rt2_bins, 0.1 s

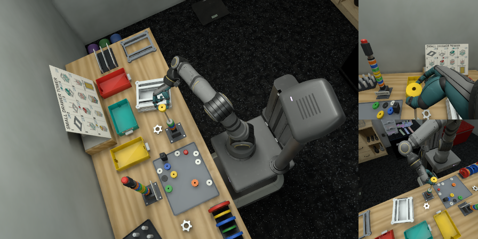R 329 -273 1105, 27 65 -71, 92 -40 -2, 21, tips 13 15 104, 13 60 105, 6 38 53. Base. Camera 290 330 2268, -1 -40 -92, -91 38 -16

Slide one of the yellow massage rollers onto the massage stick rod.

0 128 128 126 128 128 128 236 128 128 128 128 128 128 128 128 128 128 128 128
